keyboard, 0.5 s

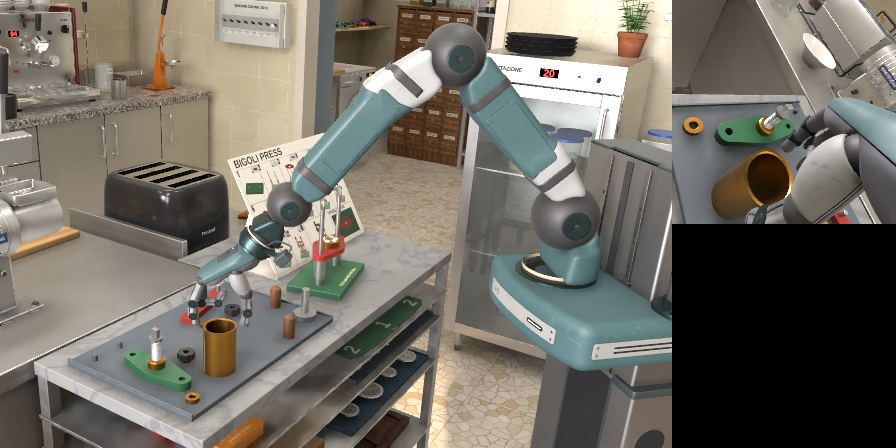R -169 563 1085, 0 100 0, -100 0 -6, 45, tips 15 6 124, 15 88 126, 6 43 74. Base. Camera 670, 2 33 94, 100 -6 0

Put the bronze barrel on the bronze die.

> f15 s1 x1 thumb 0 3 0 index 0 -2 0
